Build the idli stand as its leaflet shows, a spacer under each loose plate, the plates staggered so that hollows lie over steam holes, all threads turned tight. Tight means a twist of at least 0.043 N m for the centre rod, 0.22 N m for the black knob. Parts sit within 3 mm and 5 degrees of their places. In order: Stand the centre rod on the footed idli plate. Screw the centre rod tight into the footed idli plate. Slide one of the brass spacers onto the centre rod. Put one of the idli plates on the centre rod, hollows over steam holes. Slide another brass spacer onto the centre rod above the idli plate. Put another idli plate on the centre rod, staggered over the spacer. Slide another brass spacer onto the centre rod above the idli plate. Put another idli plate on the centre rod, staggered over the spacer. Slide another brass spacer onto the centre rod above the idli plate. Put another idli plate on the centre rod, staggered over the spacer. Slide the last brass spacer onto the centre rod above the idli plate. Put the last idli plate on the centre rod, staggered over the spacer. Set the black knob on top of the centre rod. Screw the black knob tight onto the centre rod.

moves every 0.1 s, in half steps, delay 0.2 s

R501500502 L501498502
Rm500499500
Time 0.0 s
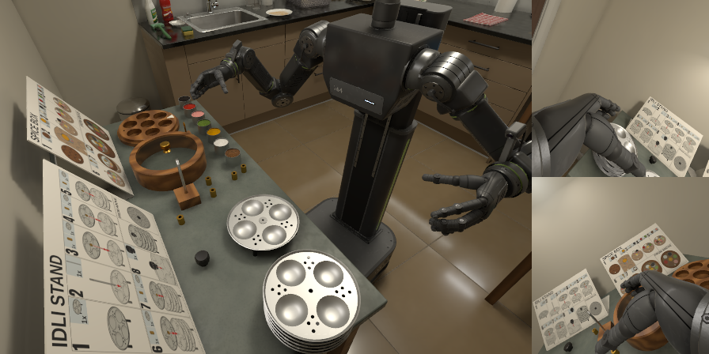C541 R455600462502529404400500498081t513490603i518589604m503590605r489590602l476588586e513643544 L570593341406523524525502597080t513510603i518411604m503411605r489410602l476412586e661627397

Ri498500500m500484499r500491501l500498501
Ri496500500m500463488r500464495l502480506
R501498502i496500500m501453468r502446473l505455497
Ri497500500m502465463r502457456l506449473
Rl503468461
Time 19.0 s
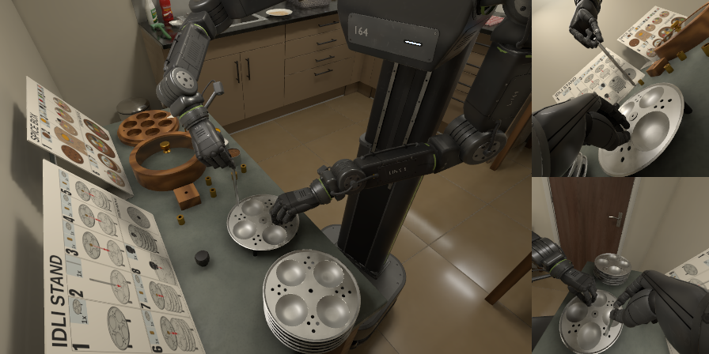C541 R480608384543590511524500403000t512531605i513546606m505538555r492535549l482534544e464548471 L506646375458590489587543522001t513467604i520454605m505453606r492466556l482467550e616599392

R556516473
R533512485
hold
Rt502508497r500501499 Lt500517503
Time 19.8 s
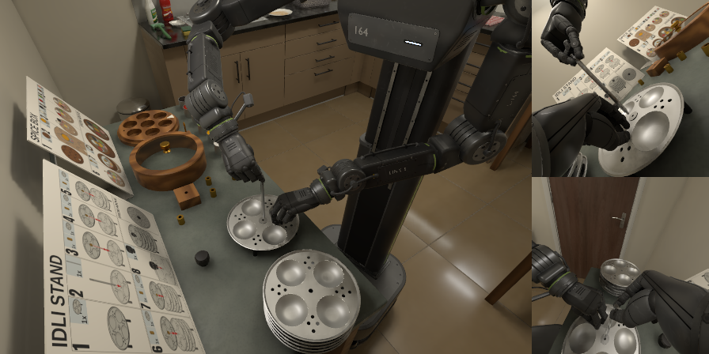C541 R494612377543590510523500403000t512531605i513546606m505538555r492535549l482534544e465552465 L506646375458590489587543522001t513467604i520454605m505453606r492466556l482467550e616599392

hold
hold
hold
hold
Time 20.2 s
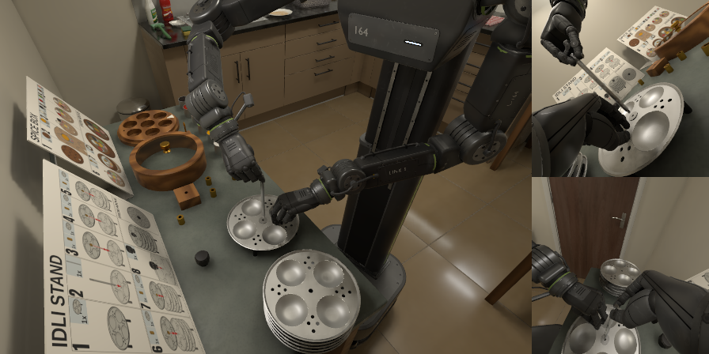C541 R495612377543590510524500403000t513531604i514546606m505538555r492536549l482534544e465552465 L506647375458590489587543522001t513467604i520454605m505453606r492466556l482467550e616599392

R502500499
hold
Lt500517504
hold
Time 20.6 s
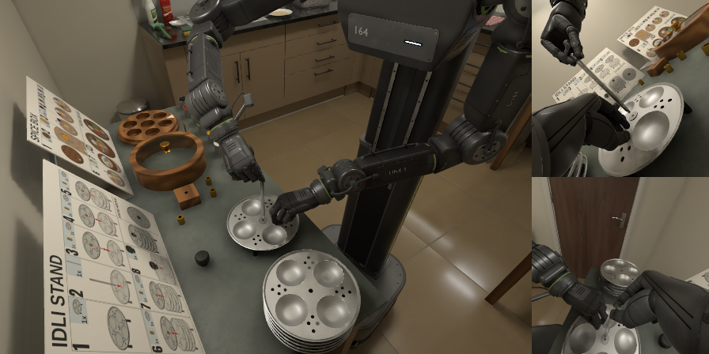C541 R495612377543590510524500403000t513531604i514546606m505538555r492536549l482534544e465552465 L506647375458590489587543522001t513467604i520454605m505453606r492466556l482467550e616599392

hold
hold
hold
R500502500
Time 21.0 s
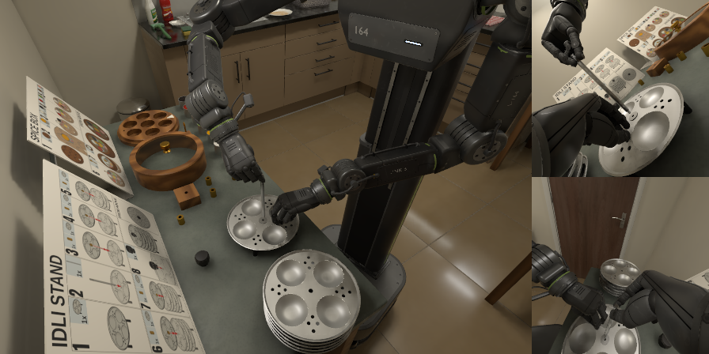C541 R495612377543590510524500403000t513531604i514546606m505538555r492536549l482534544e465552465 L506646375458590489587543522000t513466605i520454605m505453606r492466556l482467550e616599392

R499506498
R501508497 L504510500t499518502
R500510496
hold
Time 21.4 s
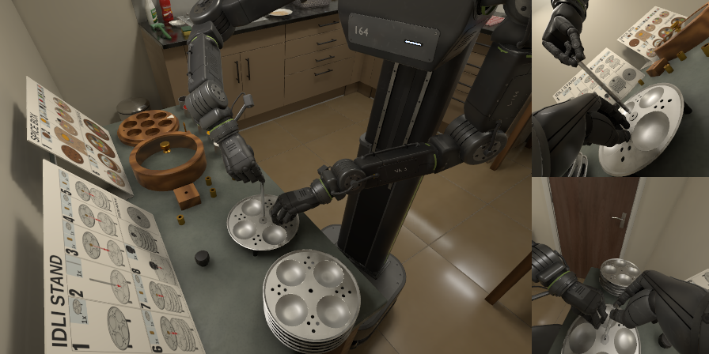C541 R494612377543590510524500403000t513531604i514546606m505538555r492536549l482534544e465552465 L506646375458590489587543522000t513466605i520454605m505453606r492466556l482467550e616599392

hold
hold
hold
hold
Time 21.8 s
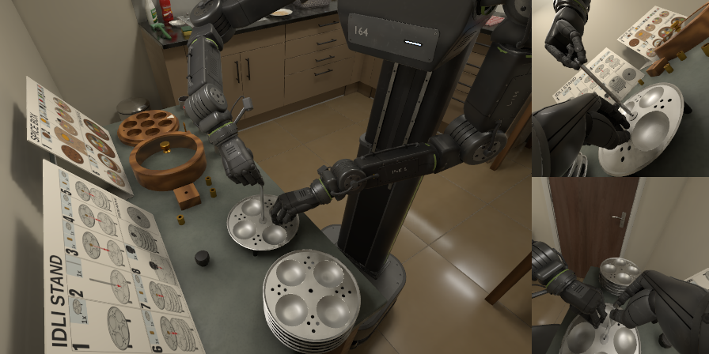C541 R494614377543590510524500403000t513531604i514546606m505538555r492536549l482534544e465553465 L506646375458590489587543522000t513467604i520454605m505453606r492466556l482467550e616599392

hold
hold
L504510500t499518503
hold
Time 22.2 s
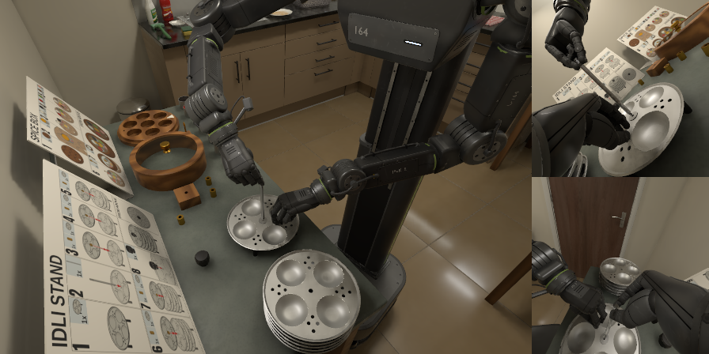C541 R494614377543590510524500403000t513531604i514546606m505538555r492536549l482534544e465553465 L506646375458590489587543522000t513467604i520454605m505453606r492466556l482467550e616599392

hold
R503500501503500501500
hold
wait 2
R503502501
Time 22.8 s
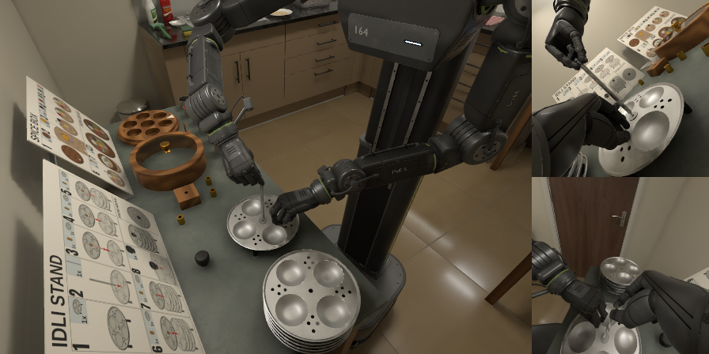C541 R494614377543590511523501403000t513531604i514546606m505538555r492536549l482534544e465553464 L506646375458590489587543522000t513467604i520454605m505453606r492466556l482467550e616599392

hold
R503504501
R502504499
hold
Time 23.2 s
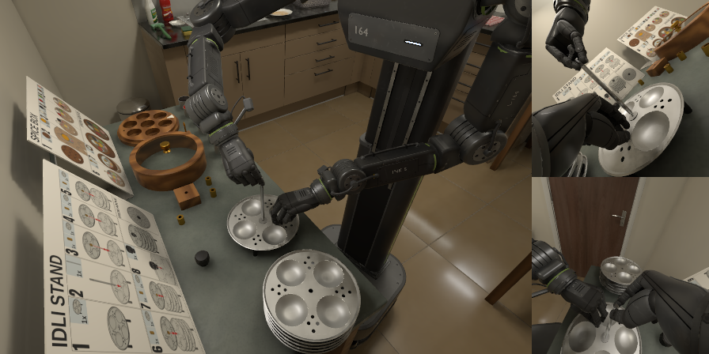C541 R494614377543590511524501403000t513531604i514546606m505538555r492536549l482534544e465553464 L506646375458590489587543522000t513467604i520454605m505453606r492466556l482467550e616599392

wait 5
Lt498519503
hold
hold
R503500501
R503498501
R503496501
R502496499
R502496499498500501500 Lt499519502
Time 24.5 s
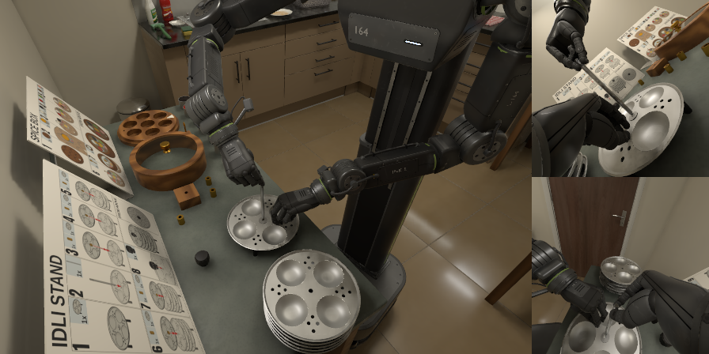C541 R494614377543590511524501403000t513531604i514546606m505538555r492536549l482534544e465553464 L506646375458590489587543522000t513467604i520454605m505453606r492466556l482467550e616599392

R502498499
hold
R503500501498500501500
hold
